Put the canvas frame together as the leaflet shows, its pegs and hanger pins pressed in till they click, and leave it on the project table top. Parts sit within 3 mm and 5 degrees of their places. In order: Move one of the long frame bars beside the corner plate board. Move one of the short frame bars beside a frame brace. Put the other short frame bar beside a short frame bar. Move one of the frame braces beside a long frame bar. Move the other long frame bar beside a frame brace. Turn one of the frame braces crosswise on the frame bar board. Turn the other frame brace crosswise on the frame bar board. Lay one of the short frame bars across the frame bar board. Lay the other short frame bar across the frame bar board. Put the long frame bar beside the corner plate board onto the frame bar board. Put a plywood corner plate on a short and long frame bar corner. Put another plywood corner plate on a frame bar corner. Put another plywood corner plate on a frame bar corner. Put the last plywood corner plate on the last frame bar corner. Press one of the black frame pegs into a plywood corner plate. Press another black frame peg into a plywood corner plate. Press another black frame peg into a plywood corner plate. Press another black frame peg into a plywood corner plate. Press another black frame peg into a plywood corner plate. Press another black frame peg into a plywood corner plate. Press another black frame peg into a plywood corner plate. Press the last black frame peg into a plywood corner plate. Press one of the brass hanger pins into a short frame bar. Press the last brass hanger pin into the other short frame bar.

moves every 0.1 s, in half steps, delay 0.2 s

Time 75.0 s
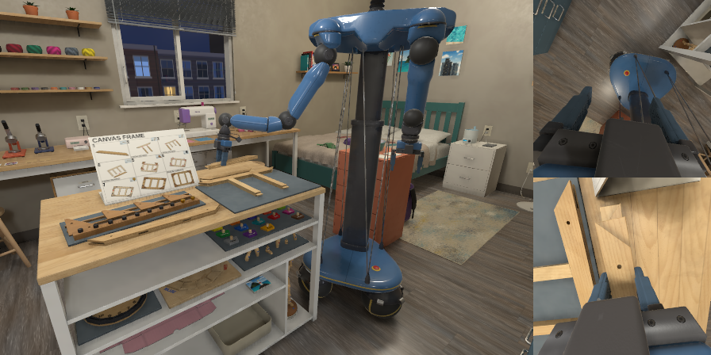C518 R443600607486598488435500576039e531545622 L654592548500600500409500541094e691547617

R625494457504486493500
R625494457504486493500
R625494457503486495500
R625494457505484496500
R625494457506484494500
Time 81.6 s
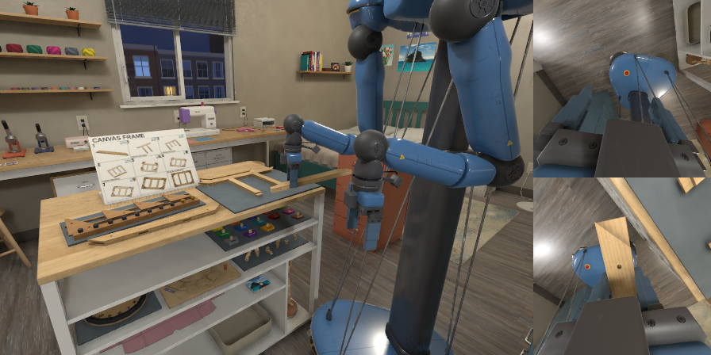C518 R521593505500600500490500599039e598555517 L555592406500600500489500599094e634547409

B542500501
B540500501
B538500500
B535500499
B531500500
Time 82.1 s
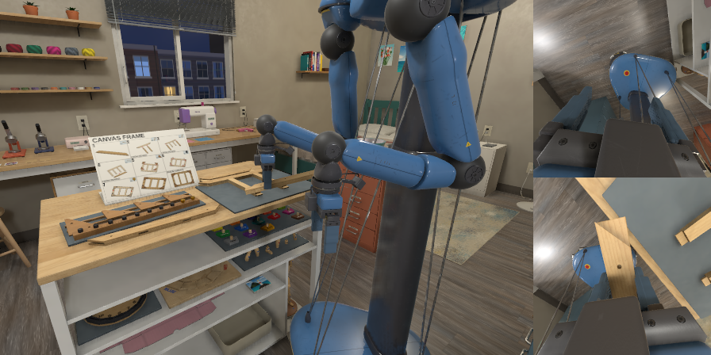C518 R497593502500600500490500599039e574555514 L531592403500600500489500599094e610547407

B527500500
B522500500
B517500500
B512500500
B508500500
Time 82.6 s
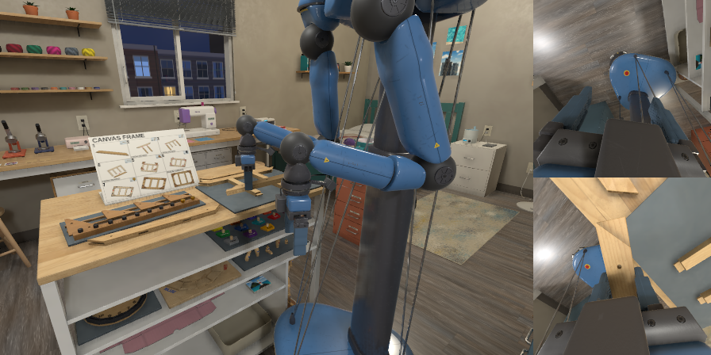C518 R481593501500600500490500599039e557555512 L515593401500600500489500599094e594547405

hold
hold
hold
hold
hold
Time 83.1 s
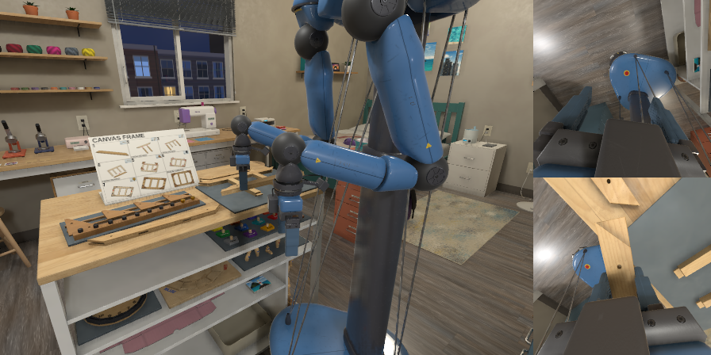C518 R477593500500600500490500599039e554555512 L511592401500600500489500599094e590547404

hold
R483504518499512502500
R466506540500526504500
R450510561501540507500
R437514575501548510500
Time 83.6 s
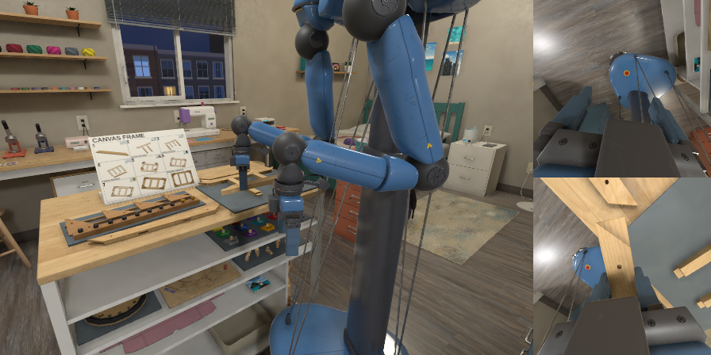C518 R476593502499600500493500600039e553555511 L511592401500600500489500599094e590547404

R431514583503552511500
R430514584506554510500
R430514584506554510500
R431514587506554510500
R432514585509554509500
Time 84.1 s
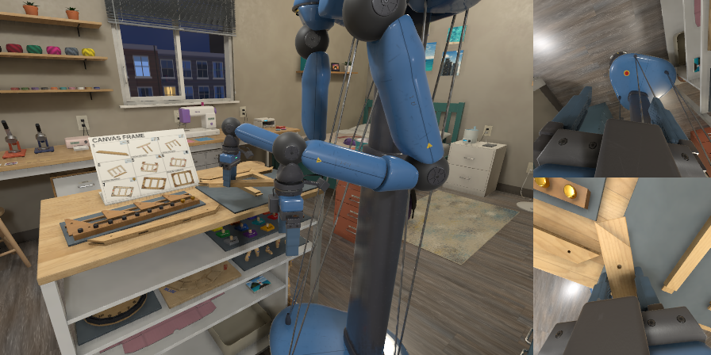C518 R460597522491600503537500593039e542557509 L511592401500600500489500599094e590547404

R436514581509552509500
R448510565505540507500
R464506544504528505500
R483502522503516502500
hold
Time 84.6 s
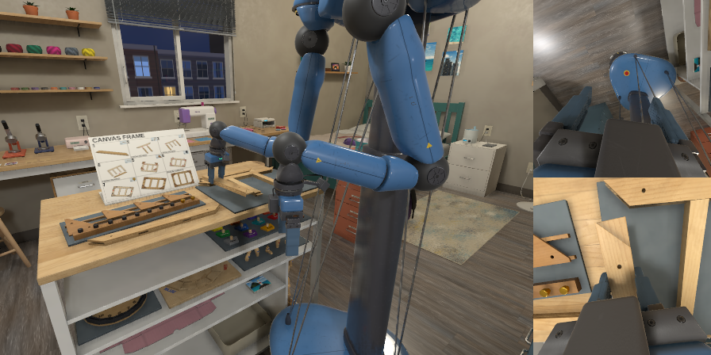C518 R442601544487598514576501565039e526556513 L511592401500600500489500599094e590547404

hold
hold
hold
hold
R499526497
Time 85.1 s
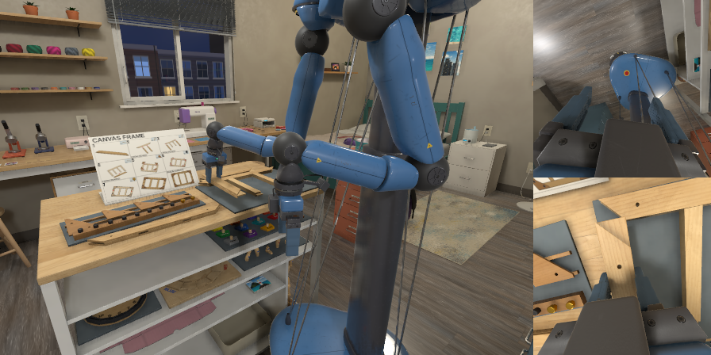C518 R440601547487598517580500560039e523555514 L511592401500600500489500599094e590547404

R500550496
R502556497
R502548497
R504534497
R503520499
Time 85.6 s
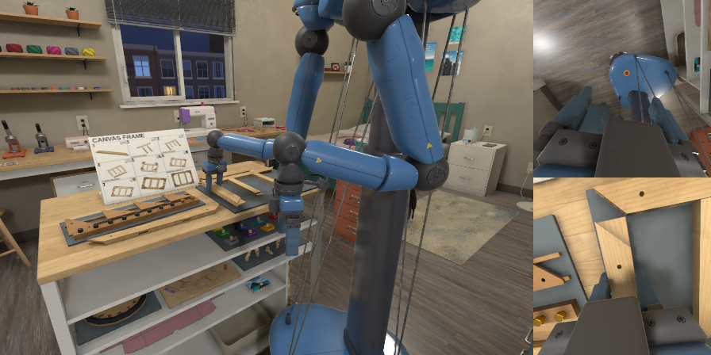C518 R440612547487598517580500560039e524555514 L511592401500600500489500599094e590547404

R502510501
hold
R496504507
R490504513
R486504517
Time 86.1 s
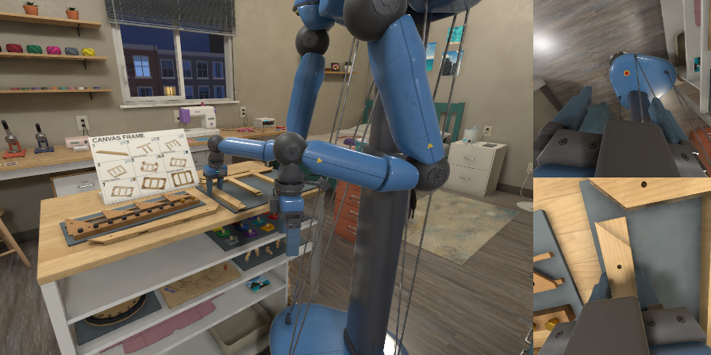C518 R441615546487598516580500560039e524555514 L512592401500600500489500599094e590547404

R486504517
R484504521
R485504523
R486504522
R487504520
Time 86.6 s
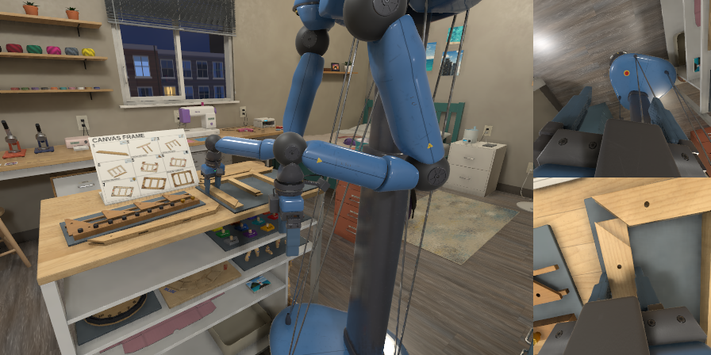C518 R437615551487598516580500560039e520555516 L512592401500600500489500599094e590547404

R487504520
R489504519
hold
R497504505
hold
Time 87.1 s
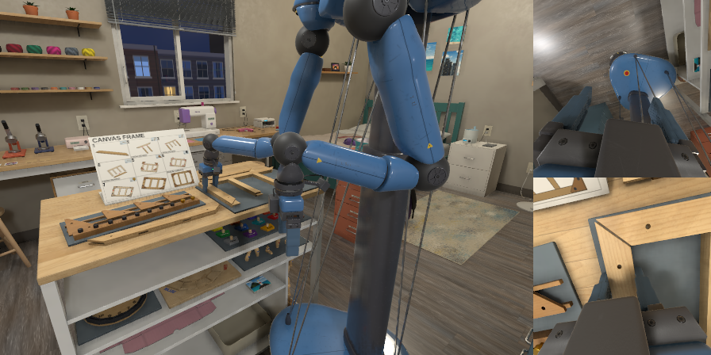C518 R434615556487598516580500560039e516553518 L511592401500600500489500599094e590547404

R499504502
R499500502
hold
hold
R500500500
hold
